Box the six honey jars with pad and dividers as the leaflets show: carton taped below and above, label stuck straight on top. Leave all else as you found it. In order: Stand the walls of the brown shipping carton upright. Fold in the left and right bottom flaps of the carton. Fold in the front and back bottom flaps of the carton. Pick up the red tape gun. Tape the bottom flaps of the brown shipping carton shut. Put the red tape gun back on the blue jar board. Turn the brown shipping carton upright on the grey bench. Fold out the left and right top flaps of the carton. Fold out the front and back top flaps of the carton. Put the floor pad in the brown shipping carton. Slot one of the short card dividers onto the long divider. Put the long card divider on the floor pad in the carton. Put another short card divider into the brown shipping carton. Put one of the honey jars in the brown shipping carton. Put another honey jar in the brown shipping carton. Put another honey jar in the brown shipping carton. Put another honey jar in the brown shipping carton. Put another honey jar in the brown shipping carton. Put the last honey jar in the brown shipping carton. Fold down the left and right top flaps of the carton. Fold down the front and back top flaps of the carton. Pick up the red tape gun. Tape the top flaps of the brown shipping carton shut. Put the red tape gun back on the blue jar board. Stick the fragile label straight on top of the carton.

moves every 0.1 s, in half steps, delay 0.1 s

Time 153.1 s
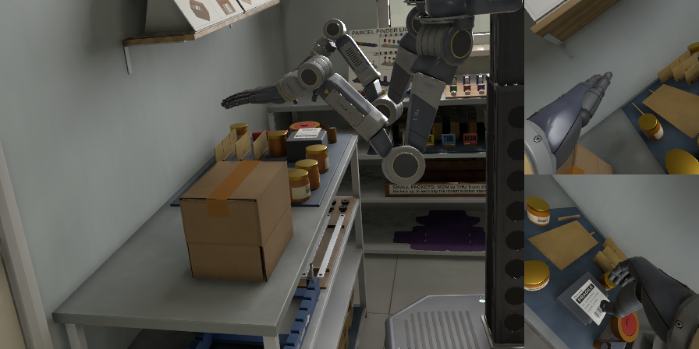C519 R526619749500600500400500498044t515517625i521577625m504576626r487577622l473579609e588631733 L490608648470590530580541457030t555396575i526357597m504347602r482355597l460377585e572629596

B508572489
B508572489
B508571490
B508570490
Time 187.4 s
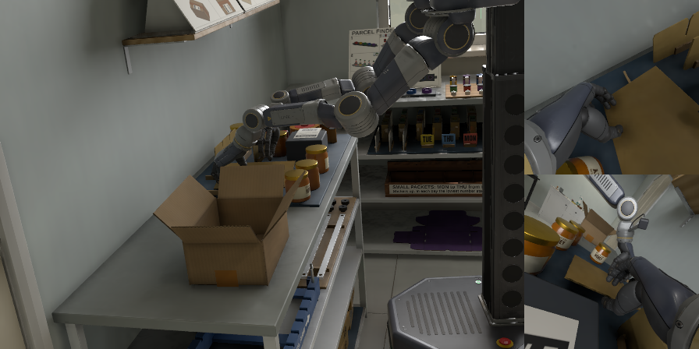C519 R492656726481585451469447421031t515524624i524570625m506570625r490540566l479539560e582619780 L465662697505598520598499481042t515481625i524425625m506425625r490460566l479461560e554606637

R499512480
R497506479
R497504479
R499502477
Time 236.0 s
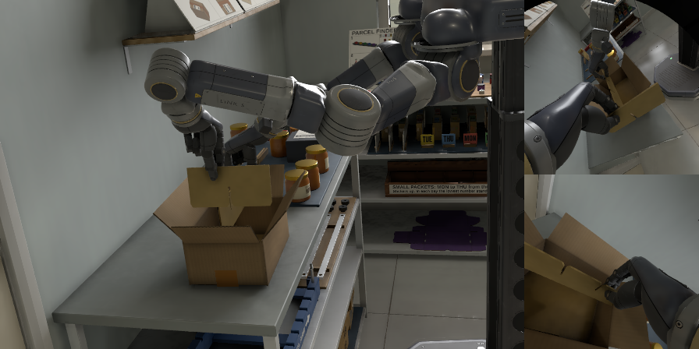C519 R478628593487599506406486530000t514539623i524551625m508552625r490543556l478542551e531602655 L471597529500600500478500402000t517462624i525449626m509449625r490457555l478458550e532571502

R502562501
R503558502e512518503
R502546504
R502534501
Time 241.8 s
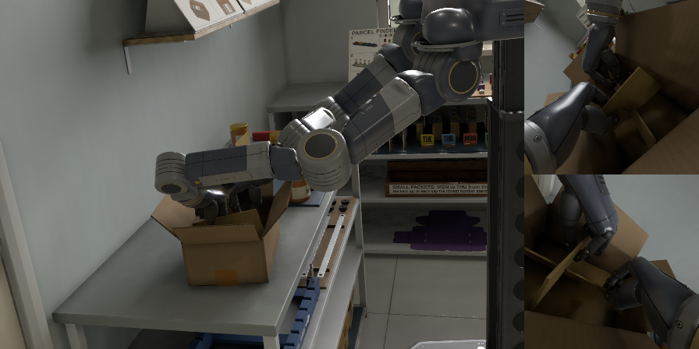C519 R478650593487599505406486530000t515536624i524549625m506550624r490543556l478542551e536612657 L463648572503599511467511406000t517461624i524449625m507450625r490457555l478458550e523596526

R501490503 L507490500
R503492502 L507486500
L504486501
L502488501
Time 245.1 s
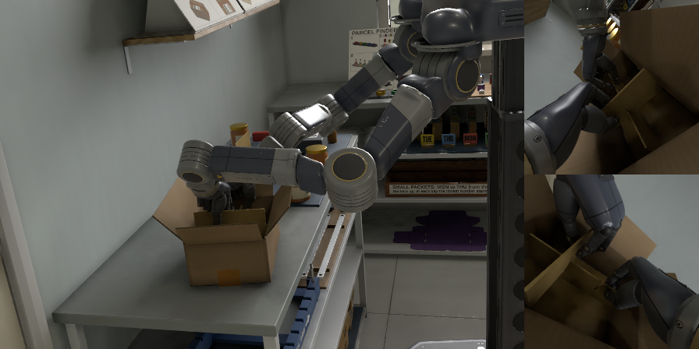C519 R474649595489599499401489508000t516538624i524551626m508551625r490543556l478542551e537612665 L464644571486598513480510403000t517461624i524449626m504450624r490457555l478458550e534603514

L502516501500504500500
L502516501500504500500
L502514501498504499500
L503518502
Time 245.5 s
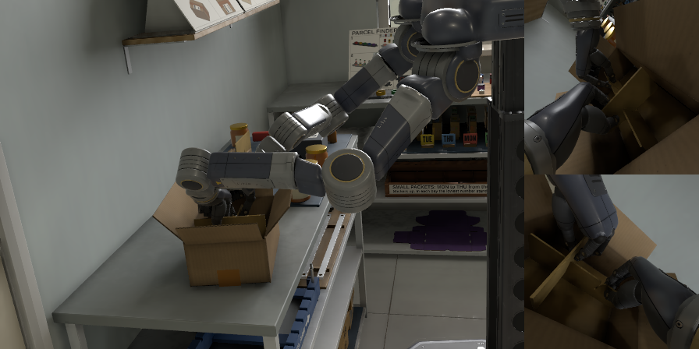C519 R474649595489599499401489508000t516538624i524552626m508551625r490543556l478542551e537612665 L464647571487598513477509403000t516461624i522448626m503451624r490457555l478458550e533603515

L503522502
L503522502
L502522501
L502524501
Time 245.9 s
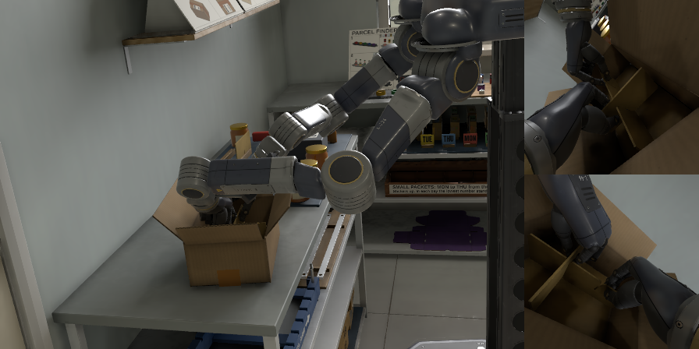C519 R474649595489599499401489508000t516538624i524551626m508551625r490543556l478542551e537612665 L464652571488599512476509403000t516461624i522448626m503451624r490457555l478458550e533605517

L502522501e497500505
L503512502t499480492i499513495
L503504499
hold
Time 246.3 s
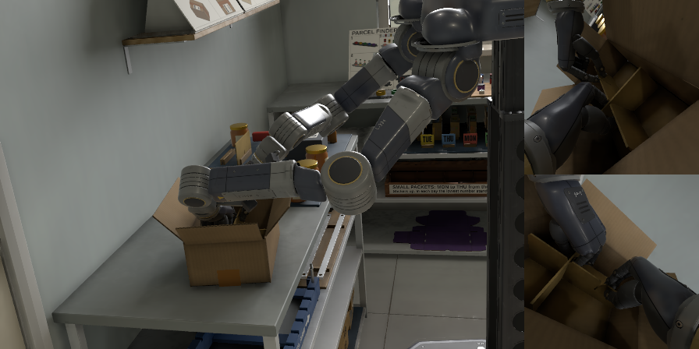C519 R474649595489599499401489508000t516538624i524551626m508551625r490543556l478542551e537612665 L464656571488598512476509403000t516462624i523448626m503451624r490457555l478458550e533605517

Li496513494m502510495
hold
hold
L502498501500500500500
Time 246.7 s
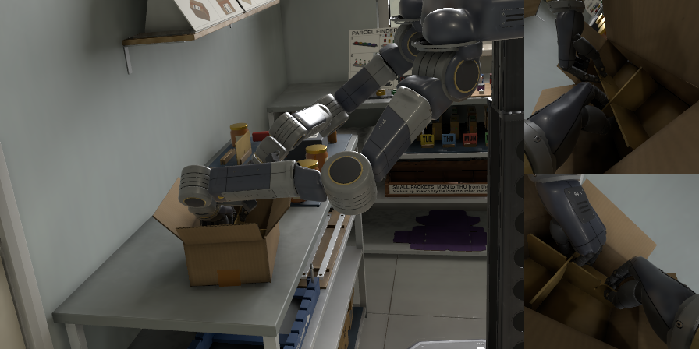C519 R474649595489599499401489508000t516538624i524551626m508551625r490543556l478542551e537612665 L464656571487598512476509403000t516462624i524449626m504451625r490457555l478458550e533605517

Li496514494m501509495
hold
hold
Rt500520492i498493497m497490494 Li493514494m499507496
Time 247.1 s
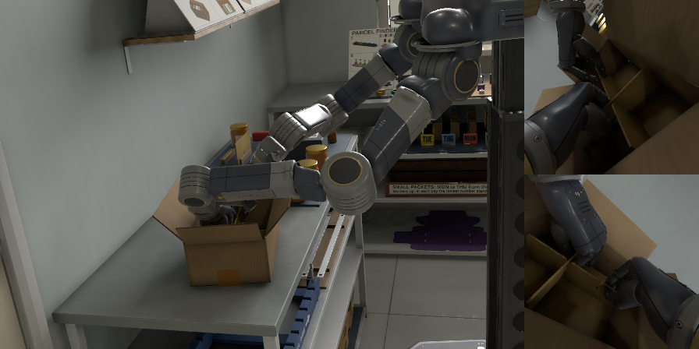C519 R474649594489599499401489508000t516538624i524551626m508551625r490543556l478542551e537612665 L464656571488598512476509403000t517462624i527449626m506451625r490457555l478458550e533605517

L502498501
hold
Ri498492497m499491495 Li499513494
hold
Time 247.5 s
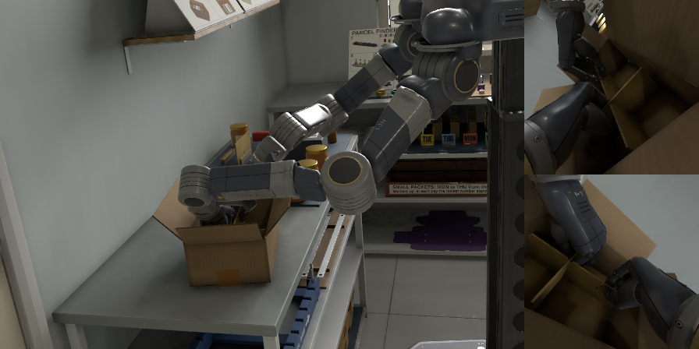C519 R474649595489599499401489508000t515539624i525552626m506551625r490543556l478542551e537612665 L464656571488598512476509403000t515462624i521449626m506450625r490457555l478458550e533605517

Rt501516494i498493498m499493497 L503498502t500483494i498510496m500507496
Rt500506498i499498499m500497499 Lt499493498i497504499m500503499
Rt500499500i500501500m500500499 Lt499501500i497499500m499500500
Rt500498500i500502500m500502500 Lt499502500i498498500m500498500
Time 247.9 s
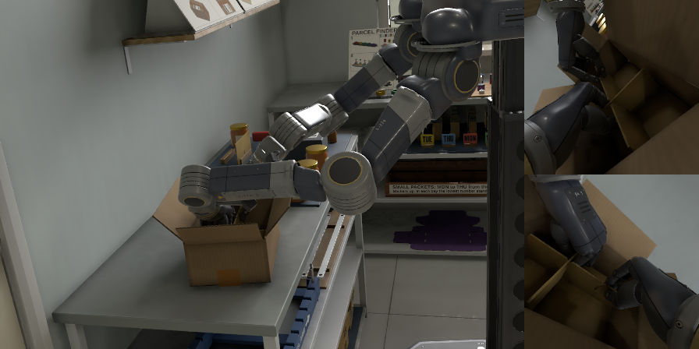C519 R474649595488599499401489508000t515538624i525552626m506552625r490543556l478542551e537612665 L464656572488598512476509403000t516462624i523448626m506449626r490457555l478458550e533605517

Rt500497500i500503500m500503500 Lt499503500i498497500m500497500
Lt500504500i499496500m500496500
Ri500503500m500503500 Lt500504500i500494500m500493500r500501502l500501501
Rt500501500i499503500m500503500r500498504l500500503 Lt500501500i502495500r500502506l501502505
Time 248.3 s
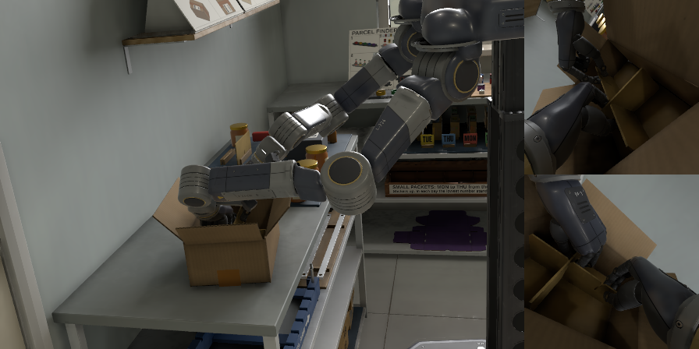C519 R474649595489599499401489508005t515535624i525555626m506555625r490543556l478542551e537612665 L464656572488598512476509403007t515467624i521444626m506446626r490457556l478458550e533605517

Rt500501500m500503500r500499504l500499504 Lt500499500r500502504l500502504
Rr500499507l501497506 Li502499499r500501506l501501506
Rt500497500i500503500m500504500r500499505l501499503 Lt500502500i501497499m500497500r500501505
Rt500496500i500504500m500504500r500499505 Lt500505500i501495500m500494500r500501505l501500504
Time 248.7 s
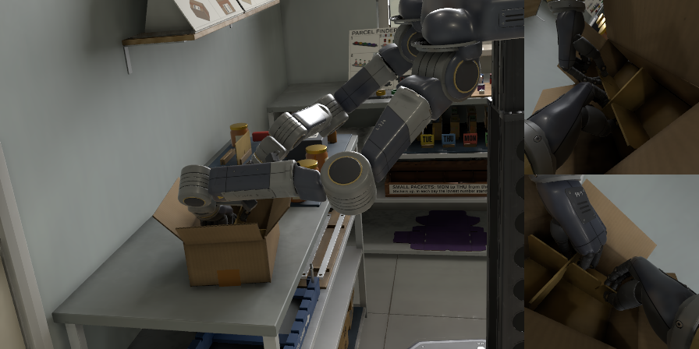C519 R474649595489599499401489508008t515535624i524558626m506558625r490541562l478540556e537612665 L464656572488598512476509403011t515467624i523440625m506441626r490459562l478461557e533605517

Rr500500502l500500502 Lt500504500i500495500r500500503
Rm500502500r500500501 Li500496500r500500503
Rt500497500i500503500m500503500r500500501 L502500501
R502494501t500497500i500504500m500504500 L504486501r500500503
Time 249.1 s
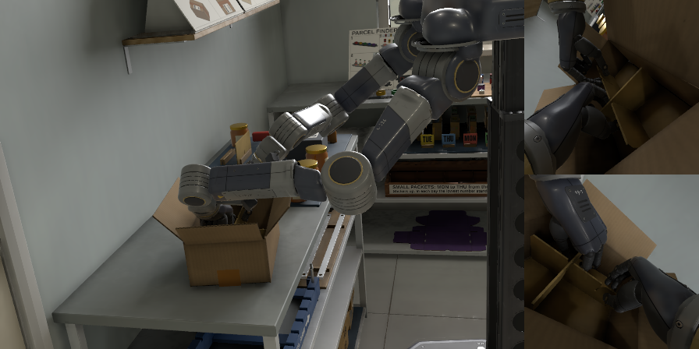C519 R474649595489599499401489508015t515532624i524562626m506562625r490540565l478540558e537612665 L464655571487598513476509403021t515471624i523435625m506435626r490460565l479461559e533605517

R502490501t500497500l501499501 L504470501
R503480502t500497500i500503500m500503500 L503456499i500501500r501500500
R503472502t500497500i500503500m500503500 L503450499r500500499
R502462501t500497500 L503446499
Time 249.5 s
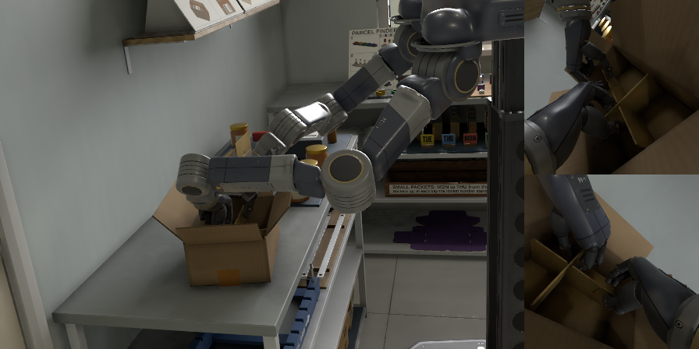C519 R474646595488599499401489508024t515528624i524566626m506566625r490540566l479539559e536611665 L464649571487598512476509403022t515471624i524434625m506435626r490460567l479461560e533604516

R502456501m500502500 L502444497t500502500i500499500m500499500
R502444501 L497432479i500499500e487464487
R503436502 L492418458t500503500i500498500m500498500e486450481
R503426502 L488408446
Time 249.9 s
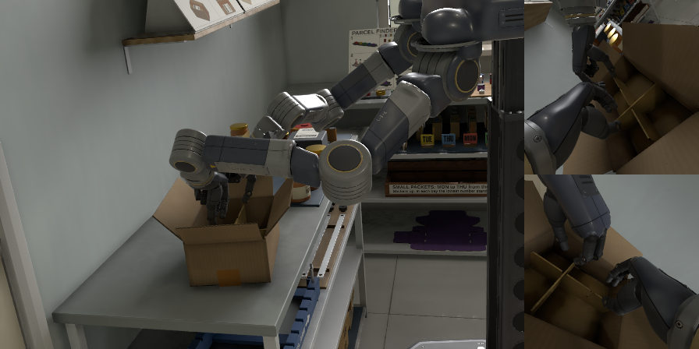C519 R474635595488599499401489509028t515526624i524568626m506569625r490540566l479539559e534608665 L463635568487598512476509403024t515472624i524434625m506434626r490460567l479461560e532599513

R502420501e477460494 L488406443t500502500i500498500m500498500
R502418501e476456496 L490406444
R503422502 L489410449
R503450502 L495442468
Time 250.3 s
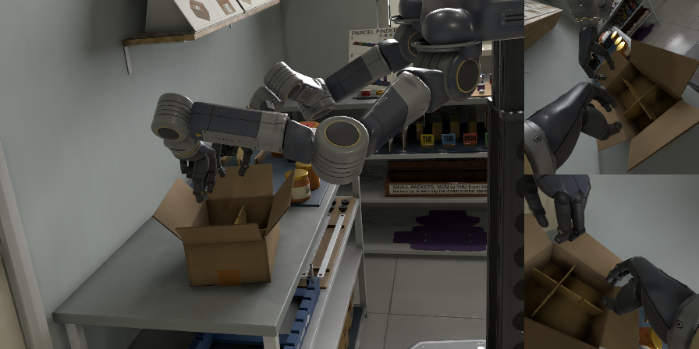C519 R474618595488599499401488508028t515525624i524568626m506569625r490540566l479539559e529599664 L460614555487598513476509403028t515475624i524432625m506432626r490460567l479461560e529587509

L501478491
R501498503 L502498501
hold
R502498508
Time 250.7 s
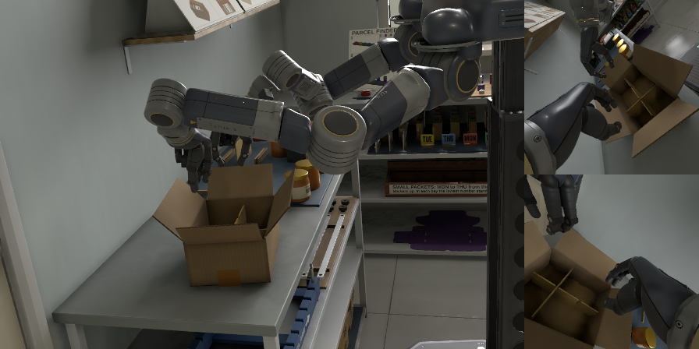C519 R474614595489599499401489508028t515525624i524568626m506569625r490540566l479539559e528596663 L460609552488598513476509403028t515475624i524432625m506432626r490460567l479461560e528582509

R501498549
R499500597
R499500623498502499500e530522591
R497500624499504497500e534516589
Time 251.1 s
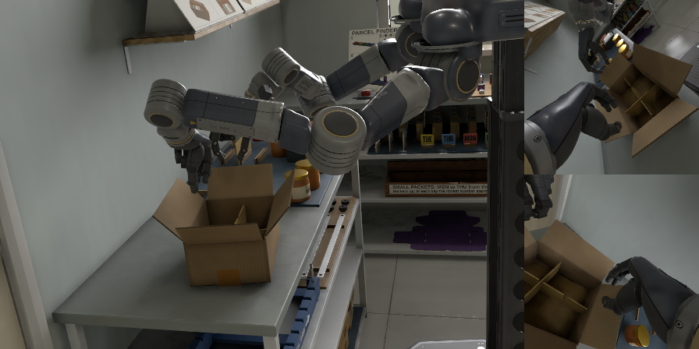C519 R473614609488599499401489509028t515525624i524568626m506569625r490540566l479539559e530599671 L460609552488598513476509403028t515475624i524432625m506432626r490460567l479461560e528582509

R497500621501504496500e538516579
R498500620501504496500e542516573
R498498620499504497500e546514568
R497498621499504497500e549512563
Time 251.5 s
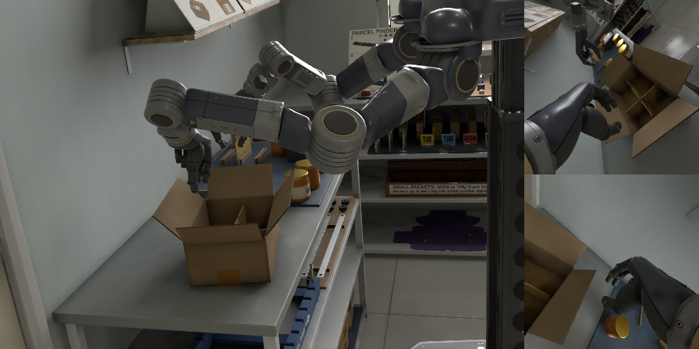C519 R473614636491600499401491512028t515525624i524568626m506569625r490540566l479539559e539603690 L460609552488598512476509403028t515475624i524432625m506432626r490460567l479461560e528582509

R499500623499504497500e549510555
R499500623501504498500e548508550
R497498621502504497500e544504545
R497498621501506496500e542500538
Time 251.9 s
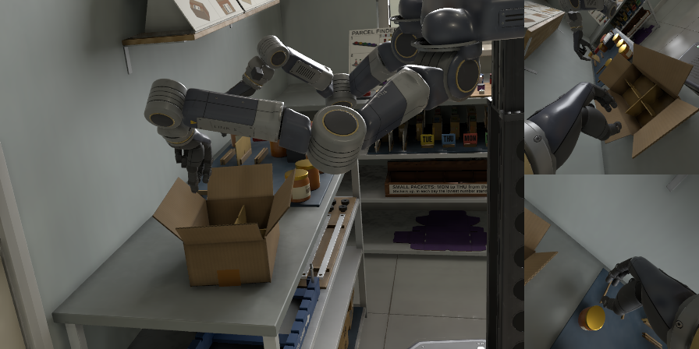C519 R472614663493600499401493515028t515525624i524568626m506569625r490540566l479539559e551606703 L460609552488598512476509403028t515475624i524432625m506432626r490460567l479461560e528582509

R497500621e541498535
R498500620501504498500e538496533
R498498620501506498500e531492529
R498498620499504497500e525488524
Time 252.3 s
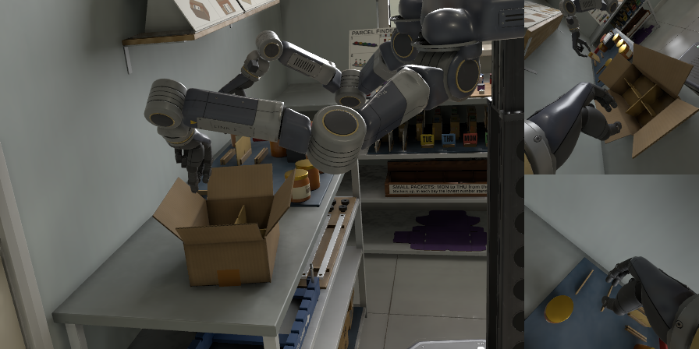C519 R471614690495600500402495518028t515525624i524568626m506569625r490540566l479539559e560606711 L460609552488598512476509403028t515475624i524432625m506432626r490460567l479461560e528582509

R498498620499504497500e520484524
R498500620501504498500e514480522
R498498620501504498500e509476518
R498500620501504498500e501472516
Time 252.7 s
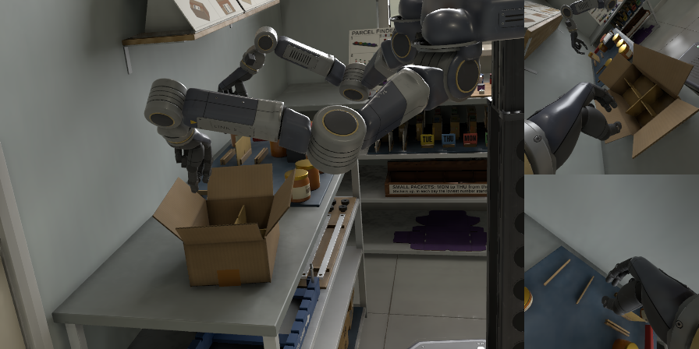C519 R470614717498600499402498521028t515525624i524568626m506569625r490540566l479539559e565602716 L460609552488598512476509403028t515475624i524432625m506432626r490460567l479461560e528582509

R497510614501504498500e498474513
R498522605501504498500
R500546589500504500500
R499568577
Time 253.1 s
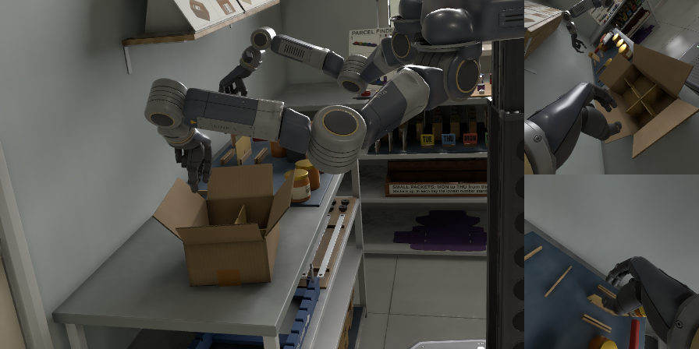C519 R470618742499600499403500524028t515525624i524568626m506569625r490540566l479539559e565597719 L460609552488598512476509403028t515475624i524432625m506432626r490460567l479461560e528582509

R498590564503502499500
R498596552503502499500
R501566530
R502524508
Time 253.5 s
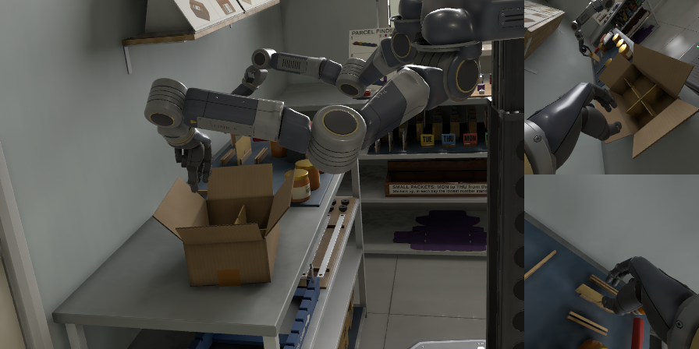C519 R470637756500600499403500525028t515525624i524568626m506569625r490540566l479539559e564599717 L460609552488598512476509403028t515475624i524432625m506432626r490460567l479461560e528582509

hold
hold
hold
hold
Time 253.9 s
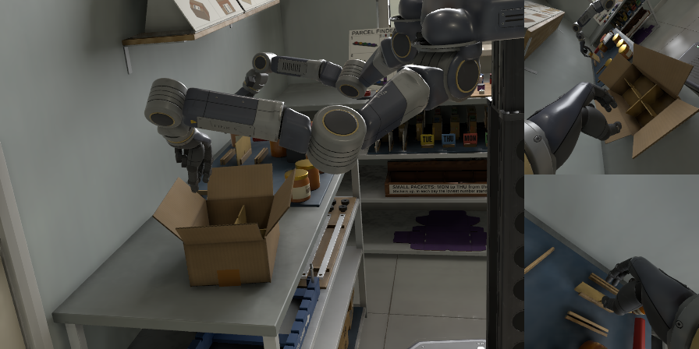C519 R469638756500600500403500525028t515525624i524568626m506569625r490540566l479539559e564600717 L460609552488598512476509403028t515475624i524432625m506432626r490460567l479461560e528582509

R501498496
hold
R501498496
hold
hold
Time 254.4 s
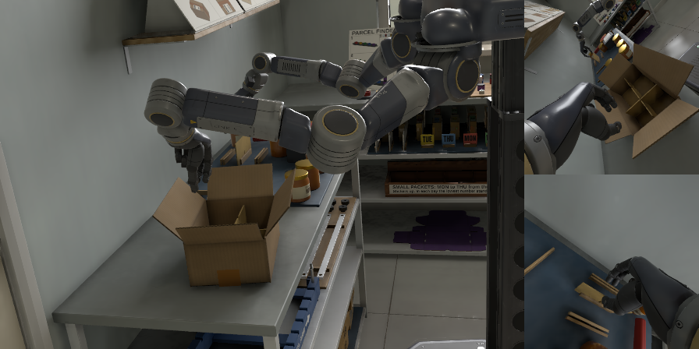C519 R469638755500600500403500525028t515525624i524568626m506569625r490540566l479539559e564600717 L460609552488598512476509403028t515475624i524432625m506432626r490460567l479461560e528582509

R503498499
R506508499
R506528499
R506540499500502500500
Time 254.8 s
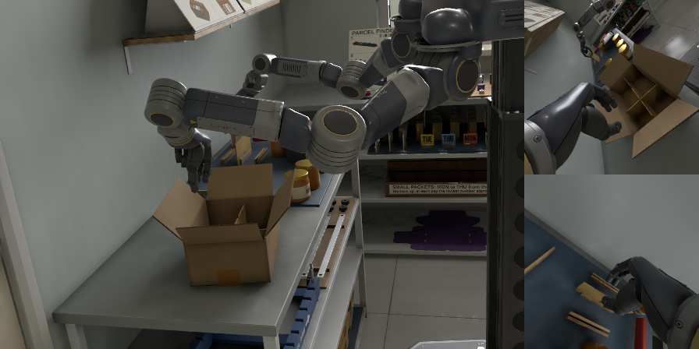C519 R469640755500600500403500525028t515525624i524568626m506569625r490540566l479539559e564600717 L460609552488598512476509403028t515475624i524432625m506432626r490460567l479461560e528582509

R506536499
R504530498
R504528498e498504496
R503520499e498498499
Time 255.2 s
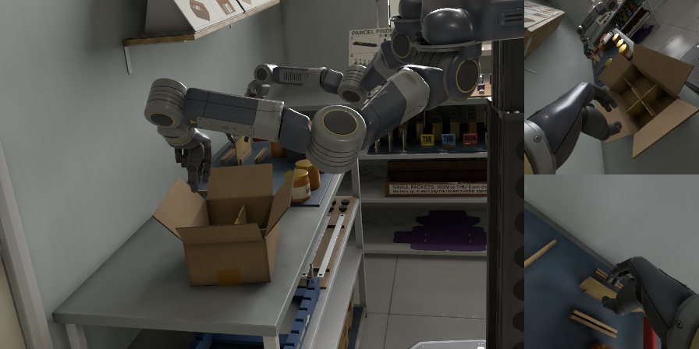C519 R470648755500600500403500526028t515525624i524568626m506569625r490540566l479539559e564604715 L460609552488598512476509403028t515475624i524432625m506432626r490460567l479461560e528582509

R503508499
hold
hold
Rt500505500i500494500m500495500
hold
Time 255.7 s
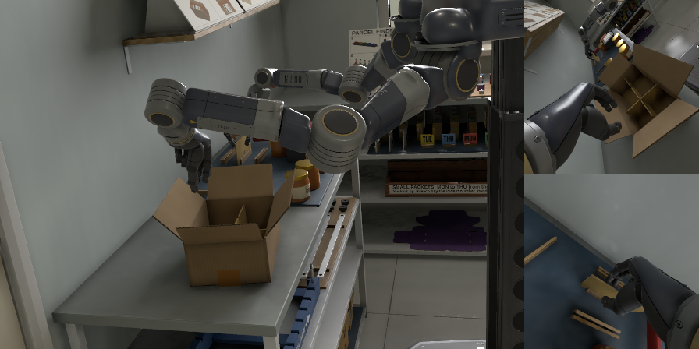C519 R470650755500600500403500526028t515525624i524568626m506569625r490540566l479539559e565604715 L460609552488598512476509403028t515475624i524432625m506432626r490460567l479461560e528582509

Ri500493499m500495500
Rt500504500i500493499m500495500
Ri500494500m500495500
Rt500503500i500496500m500495500
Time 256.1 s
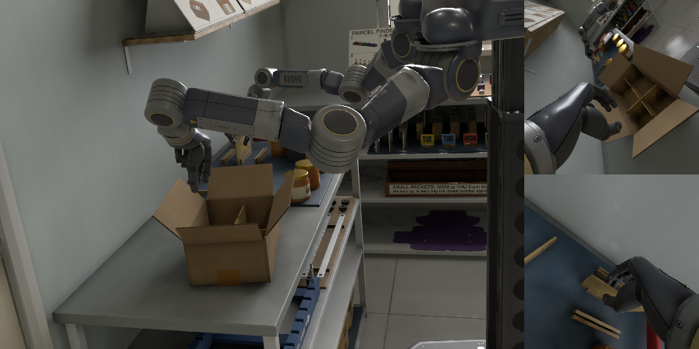C519 R470650755500600500403500526015t515531624i524560625m506563625r490540566l479539559e565604715 L460609552488598512476509403028t515475624i524432625m506432626r490460567l479461560e528582509

Rt500504500i500495500m500495500
Rt500504500i500495500m500495500
Rt500504500i500495500m500495500
Rt500504500i499499500m500495500
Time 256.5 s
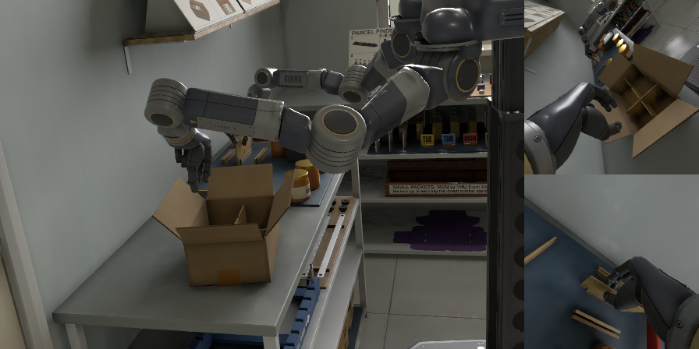C519 R470650755500600500403500526005t515535624i524554626m506556625r490540566l479539559e565604715 L460609552488598512476509403028t515475624i524432625m506432626r490460567l479461560e528582509

Rt500504500m500496500
Rt500503499i499496499m500498499
Rt501511496i498492497m499495496r500500498l500500498
Rt502518492i497488495m499491494r500500497
